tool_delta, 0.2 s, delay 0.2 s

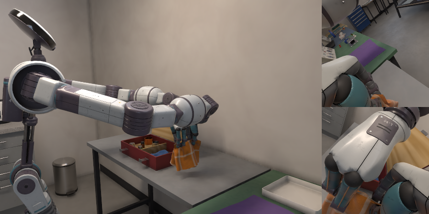R 164 467 1444, -1 100 0, -38 0 93, 0, tips 22 50 151, 29 68 153, 6 67 152. L 82 467 1413, 1 100 1, -38 0 93, 0, tips 22 -49 152, 29 -69 154, 6 -66 153. Base. Camera 1493, 0 18 98, 100 3 0

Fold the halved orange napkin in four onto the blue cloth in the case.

R499503493499500500500t501514495i500490496m500497499 L500504494500501500500t502484494i500513495m500504498 B500500500
